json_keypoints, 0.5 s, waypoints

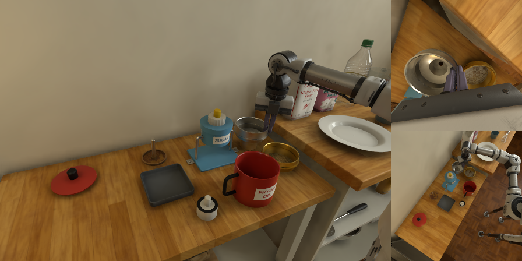R 681 -335 81, 1 0 -100, -80 -61 0, 4. Camera 299 270 474, 68 -52 -52, -60 -80 3
{"arm": {"points": [680.5, -334.7, 201.0, 690.8, -327.5, 81.0, 671.7, -342.1, 80.9]}}

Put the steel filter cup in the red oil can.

{"arm": {"points": [654.9, -338.4, 266.3, 663.2, -331.8, 146.4, 647.1, -344.3, 146.3]}}
